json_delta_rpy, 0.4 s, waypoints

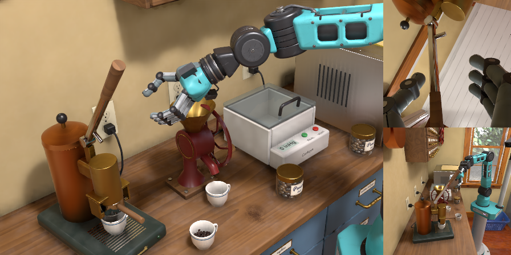R 557 -14 388, 86 21 -47, -45 74 -50, 50, tips 0 -33 122, 19 31 123, 0 31 123, -19 32 123. Camera 360 812 830, 13 -85 -51, -99 -11 -6

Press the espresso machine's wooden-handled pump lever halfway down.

{"arm": {"position": {"x": 13.8, "y": 23.8, "z": 76.9}, "rotation": {"roll": -1.3, "pitch": -5.4, "yaw": 4.6}, "thumb": {"thumb_x": 0.0, "thumb_y": 0.7, "thumb_z": 0.1}, "ring": {"ring_x": 0.0, "ring_y": -0.6, "ring_z": 0.0}}}
